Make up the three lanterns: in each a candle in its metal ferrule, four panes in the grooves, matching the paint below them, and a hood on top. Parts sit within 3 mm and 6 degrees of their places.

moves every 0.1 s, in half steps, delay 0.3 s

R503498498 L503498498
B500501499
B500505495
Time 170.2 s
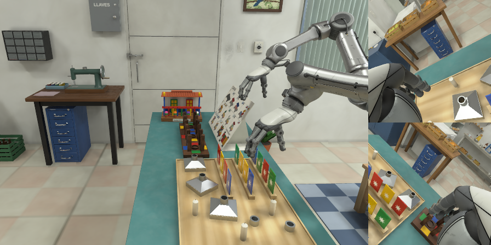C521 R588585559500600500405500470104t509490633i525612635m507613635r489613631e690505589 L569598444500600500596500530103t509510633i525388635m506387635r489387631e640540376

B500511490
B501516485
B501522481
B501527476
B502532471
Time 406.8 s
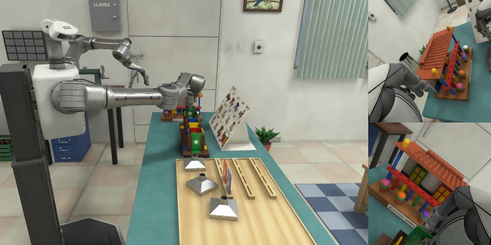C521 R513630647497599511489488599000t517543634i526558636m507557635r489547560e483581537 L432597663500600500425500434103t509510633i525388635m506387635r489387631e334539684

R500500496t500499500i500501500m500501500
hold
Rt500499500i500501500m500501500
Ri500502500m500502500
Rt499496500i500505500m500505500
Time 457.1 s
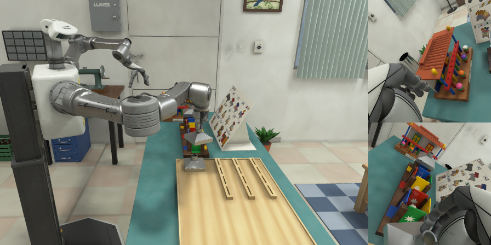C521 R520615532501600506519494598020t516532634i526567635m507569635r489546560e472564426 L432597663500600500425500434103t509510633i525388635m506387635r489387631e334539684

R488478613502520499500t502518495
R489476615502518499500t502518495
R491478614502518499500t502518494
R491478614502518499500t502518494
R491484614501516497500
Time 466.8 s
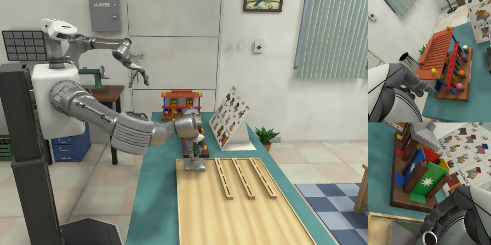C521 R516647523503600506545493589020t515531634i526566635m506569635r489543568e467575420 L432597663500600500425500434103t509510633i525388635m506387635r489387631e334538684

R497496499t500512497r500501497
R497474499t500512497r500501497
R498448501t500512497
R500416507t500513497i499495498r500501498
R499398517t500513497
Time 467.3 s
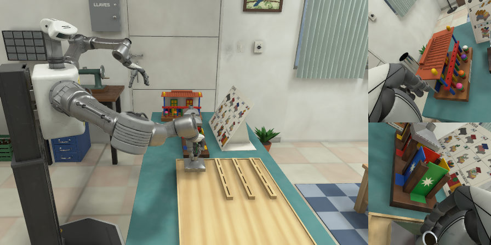C521 R516647523503600506545493589020t515531634i526567635m507569635r489544563e467575420 L432597663500600500425500434103t509510633i525388635m506387635r489387631e334538684

R500394538t500514496i499494498m500491497r500502499
R501404558t501516495i499493498m500491496
R502422579500502500500t501517495m499490496
R504440594t500517495m499490496e559508572
R503454604t500517495e565520589
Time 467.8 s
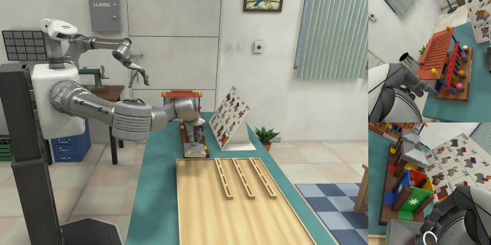C521 R516630525503600506545493589020t515531634i526566635m507569636r489545560e468565421 L432597663500600500425500434103t509510633i525388635m506387635r489387631e334538684

R503466607t500517495e562526596
R502482605t500517495e557526594
R501498596500502500500t500517495
R501518563t500517495
R499532529t500517495
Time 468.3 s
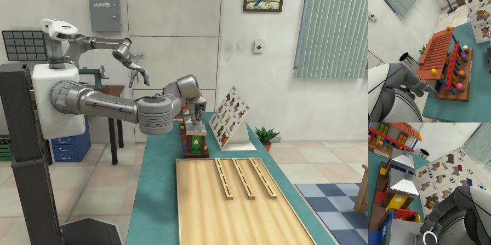C521 R518613548503600506546493589020t515532634i526566635m506569635r489547560e482568440 L432597663500600500425500434103t509510633i525388635m506387635r489387631e334538684

R499526503t500517495
R498510497t500517495
Rt500517495
Rt500517495
Rt500517495
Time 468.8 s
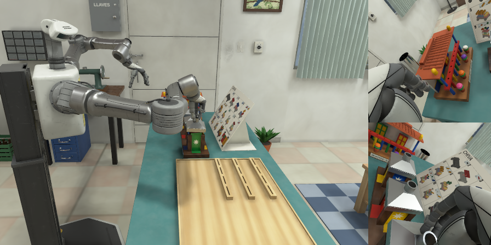C521 R518617566503600505546494588020t515532634i526566635m506569635r489547560e489574453 L432597663500600500425500434103t509510633i525388635m506387635r489387631e334539684

Rt500517495
R501498497t500517495
Rt499517495
R500498496t499517495
Rt499517495
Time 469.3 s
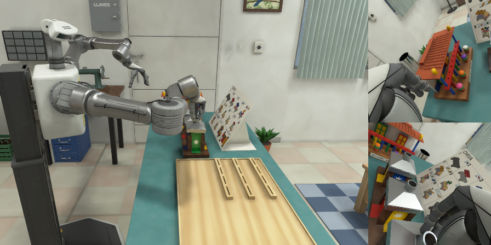C521 R518617566503600506546494588020t515532634i526566635m506569635r489547560e489575453 L432597663500600500425500434103t509510633i525388635m506387635r489387631e334539684

Rt499517495
Rt499517495
R497498499499498498500t499517495
R496502500498496497500t499517495
R495506503497496495500t499517495
R496510500497498495500t499517495
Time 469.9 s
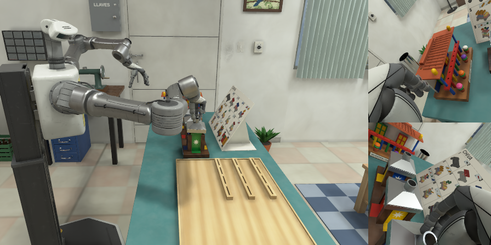C521 R519617565503600506546494588020t515532634i526566635m506569635r489547560e489574453 L432597663500600500425500434103t509510633i525388635m506387635r489387631e334539684

R496514500498498497500t499517495
R496520498t499517495
R499520498t499517495
R499516498t499517495
R497508499t499517495
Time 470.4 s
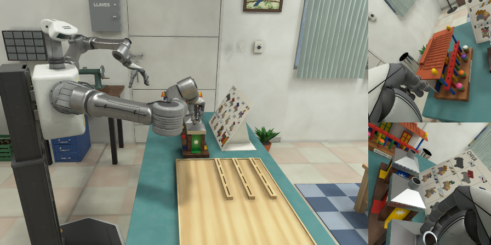C521 R518620566506600503544494590020t515532634i526566635m506569635r489547560e489576454 L432597663500600500425500434103t509510633i525388635m506387635r489387631e334539684

Rt498517495
Rt498517495
R499500498t498517495
Rt498517495
Rt498517495
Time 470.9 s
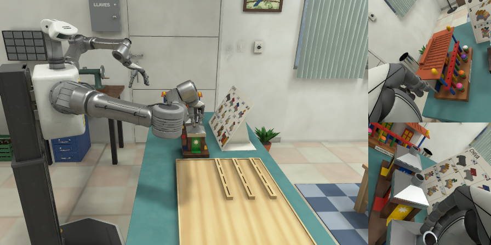C521 R518623566506600503544494590020t515532634i526566635m506569635r489547560e489578454 L432597663500600500425500434103t509510633i525388635m506387635r489387631e334538684

Rt498513496i499495499m500493497
Rt499504499i500498500m500497499
Rt500499500i500501500m500501500
hold
Ri500501500m500501500
Rt500499500i500501500m500501500
Rt500497500i500503500m500503500
Rt499494500i500508500m500507500r500499503
Rt499495500m500505500r500497506
Rt500498500r500497507
Rr500498507
Rt500501500
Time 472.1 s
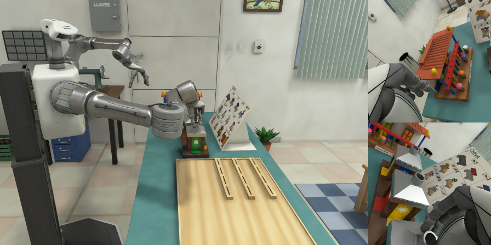C521 R518623566506600503544494590027t515528634i526569635m506572636r489547560e489578454 L432597663500600500425500434103t509510633i525388635m506387635r489387631e334539684

Rr500500503
hold
Rr500500501
hold
Re499532506
Re496568512
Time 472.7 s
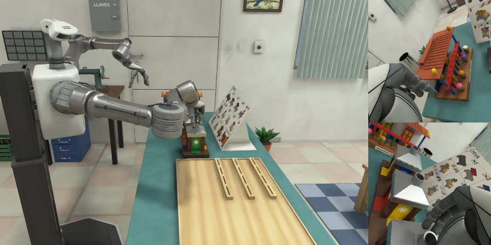C521 R518623566506600503544494590035t514525634i526576635m506577636r489543571e489578454 L432597663500600500425500434103t509510633i525388635m506387635r489387631e334539684

Re493586519
Re490590525
Re486590527
Re484590538
R497498499499500498500e481590545
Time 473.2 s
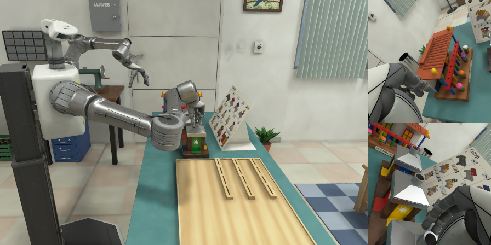C521 R518623566506600504544494590035t514525634i526576635m506576636r489543571e488589455 L432597663500600500425500434103t509510633i525388635m506387635r489387631e334539684

R497490499t500497500i499503500m500502499e482574547
R497466499t499494500i499507500m500506500e498528534
R494442499500500496500t499491500i500509500m500509500e513486520
R481434496499500484500t498490500i500510500m500510500
R470442493501502471500t498489500i500510500m500511500
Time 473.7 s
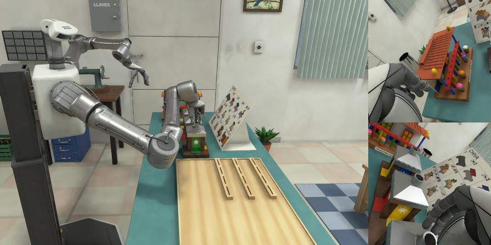C521 R518622566506600504544494590038t514524634i526577635m507578635r489543571e484611464 L432597663500600500425500434103t509510633i525388635m506387635r489387631e334539684

R464460492501504464500t498489500i500511500m500511500
R465476493502506461500t498489500i500511500m500511500
R467488492500506462500
R464492492500506462500
R460492492502508461500
